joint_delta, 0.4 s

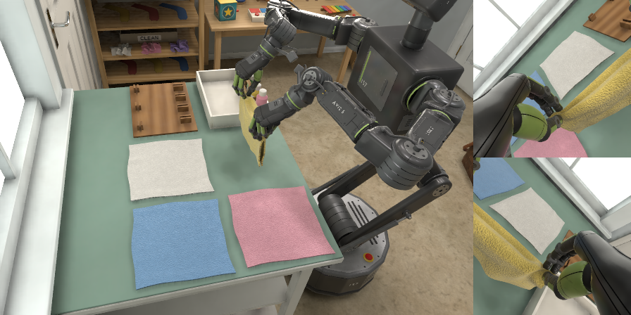R joints 90 40 -76 116 61 -87 64, 488 -103 994, 2 0 -100, 99 17 2, 2, tips 17 42 122, 23 58 125, 7 59 125, -10 43 56, -22 42 51. L joints 97 41 -85 115 64 -80 66, 493 106 994, 3 0 -100, -98 17 -2, 2, tips 18 -41 123, 25 -57 125, 7 -58 125, -10 -43 56, -22 -42 51. Torso joints 360. Base. Camera 808 848 1682, -22 -68 -70, -97 24 7

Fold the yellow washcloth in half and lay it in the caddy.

R511497508495513491495498t501521490i498488496m499488494r500500501l501500501 L510498509494514491493498t500476489i496515494m498512494r500500500l501501501 B500500500
